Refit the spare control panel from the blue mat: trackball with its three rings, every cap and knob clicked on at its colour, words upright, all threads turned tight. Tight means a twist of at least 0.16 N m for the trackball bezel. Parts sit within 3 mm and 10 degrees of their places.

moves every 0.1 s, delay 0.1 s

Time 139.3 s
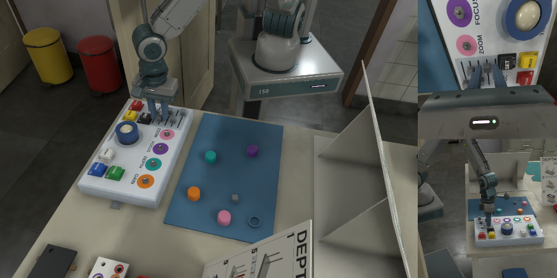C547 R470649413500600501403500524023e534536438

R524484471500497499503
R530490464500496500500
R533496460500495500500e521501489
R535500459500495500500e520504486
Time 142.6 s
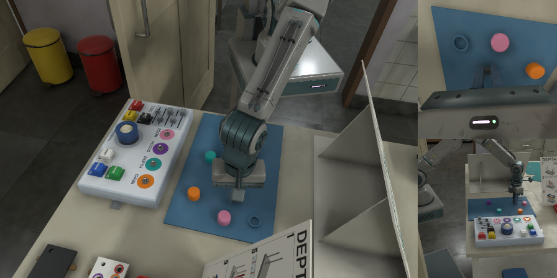C547 R519660352500600501400500503013e558553413

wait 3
R498493503
R495486507
R487480518500501500500
R478478528500502500500
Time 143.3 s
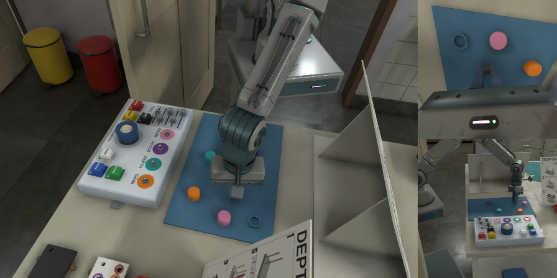C547 R518658353500600501400500504013e558552415

R471479537500503500500
R468483542500504500500
R466487544501504500500
R465489545501504501500
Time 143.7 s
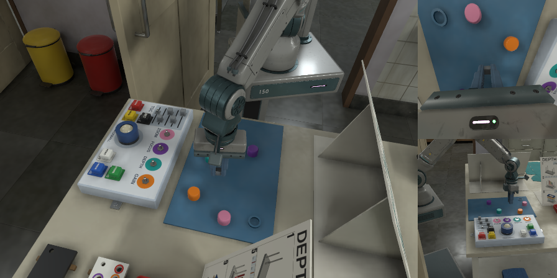C547 R508650367501600500400501507013e554542423

R465491545501504501500e489486518
R466492545500504500500e488488517
R465493545500504500500
R464494546500504500500
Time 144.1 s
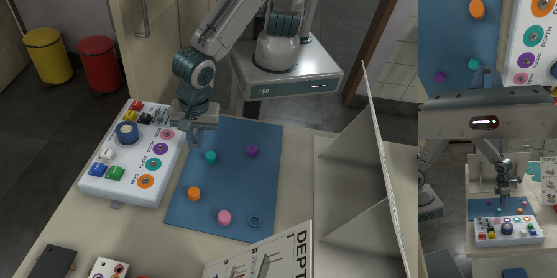C547 R494646385500600501401500513013e548536431

R465496546501503500500
R465498545501504500500
R465500545500504500500
R466501545500504501500
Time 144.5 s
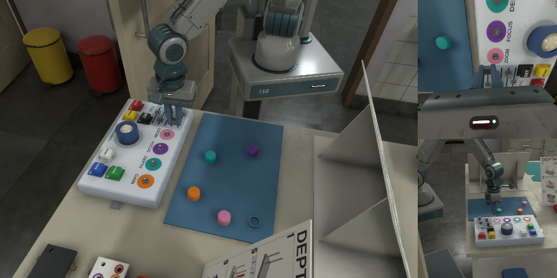C547 R480644404500600501402500518013e541533438

R471502539500503501500
R478504529501503500500
R486506517
R492506509
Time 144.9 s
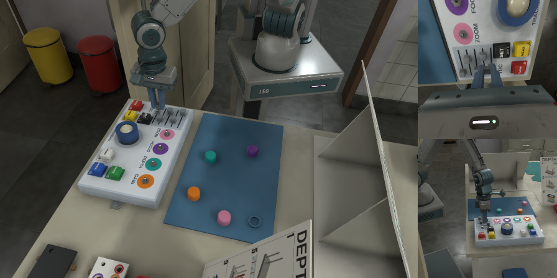C547 R468645420500600501403500523013e534533442

R498503504500500501500
R500501501
hold
hold
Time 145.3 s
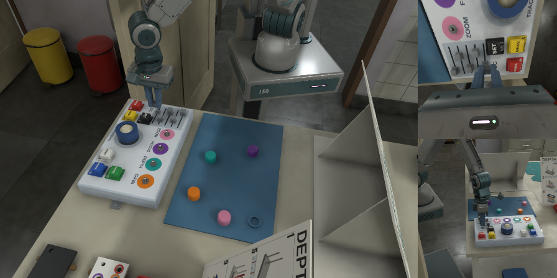C547 R466646422500600501403499524013e532534442

R502501499499500499500
R504502499
R503503500
R501504500
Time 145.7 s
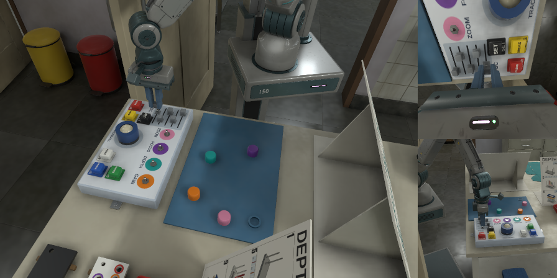C547 R467647422500600500403500524013e532534443

R500506500
R500507500
R500508500
R500508500
